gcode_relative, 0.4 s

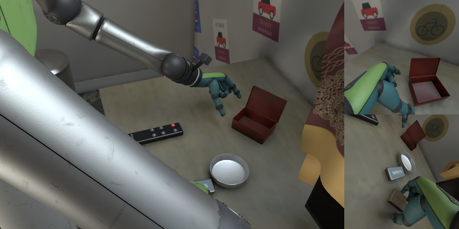R 362 -91 18, 12 -21 -97, 86 51 -1, 36, tips 15 12 124, 15 82 125, 6 43 74, -10 40 66, -21 40 59. L 568 240 55, 44 -53 -72, -74 -67 3, 61, tips 15 5 124, 15 -99 126, 6 -43 74, -10 -40 66, -21 -39 60. Camera 224 -490 744, 16 71 -68, 98 -22 0

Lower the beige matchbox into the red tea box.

T1 G91 G1 X3.9 Y4.1 Z-3.0 A0.0 B0.0 C0.0 S28.6
T1 M100 (thumb) 0.0 4.9 0.0
T1 M100 (index) 0.0 -5.4 0.0
T2 G91 G1 X9.9 Y-10.3 Z-19.2 A0.0 B0.0 C0.0 S61.4
